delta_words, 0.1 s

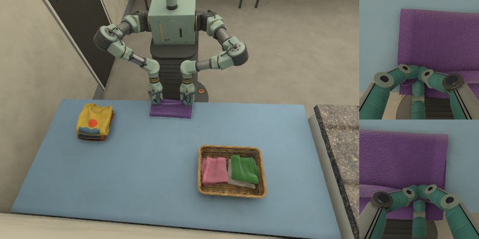R -217 1011 708, -3 91 -40, -86 19 48, 0, tips 0 -7 147, 5 1 147, -9 6 148. L -20 1014 692, -4 91 -41, -89 -21 -40, 0, tips 0 4 147, 6 -3 146, -11 -8 145. Base. Camera 1835, -6 87 49, 100 7 0

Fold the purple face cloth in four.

R right 0 tipaway 0 open 52t500532476i461479459m542476457 L down 1 away 2 tipaway 0 open 42t500468475i464519464m534521469 B500500500
